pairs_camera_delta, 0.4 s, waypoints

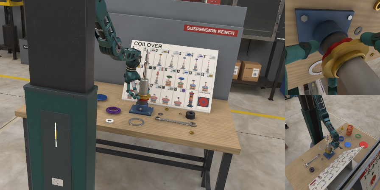R -20 4 1600, 35 93 8, 77 -23 -60, 84, tips 0 -33 150, 50 29 152, -52 30 153. Base. Camera 692, 9 -92 -37

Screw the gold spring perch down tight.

position x=+2 y=-3 z=+5 rotation rx=-0.7 ry=+10.4 rz=+4.2 grip=+29 thumb thumb_x=+0 thumb_y=-31 thumb_z=+2 index index_x=+7 index_y=+4 index_z=+0 middle middle_x=-5 middle_y=+3 middle_z=+0 | base forward=+0 left=+0 turn_left=+0.0
